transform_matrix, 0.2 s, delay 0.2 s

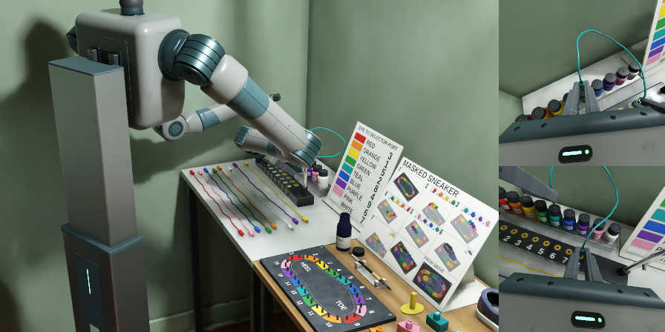R 650 -105 898, 72 -20 -67, -27 -96 0, 12. L 790 -41 955, 51 -55 -66, -74 -68 0, 12. Base. Camera -1036 -1377 1813, 69 61 -39, 66 -75 -1
right matrix: 0.642 -0.266 0.719 0.650 -0.176 -0.964 -0.199 -0.105 0.746 0.002 -0.666 0.898; gripper: 0.012
left matrix: 0.448 -0.736 0.507 0.790 -0.491 -0.677 -0.549 -0.041 0.747 -0.003 -0.665 0.955; gripper: 0.012
base: 0.000 0.000 0.000

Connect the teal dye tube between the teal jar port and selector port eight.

right matrix: 0.639 -0.266 0.721 0.649 -0.180 -0.964 -0.196 -0.105 0.747 -0.005 -0.664 0.883; gripper: 0.000
left matrix: 0.453 -0.736 0.503 0.789 -0.496 -0.677 -0.544 -0.041 0.741 -0.003 -0.672 0.939; gripper: 0.000
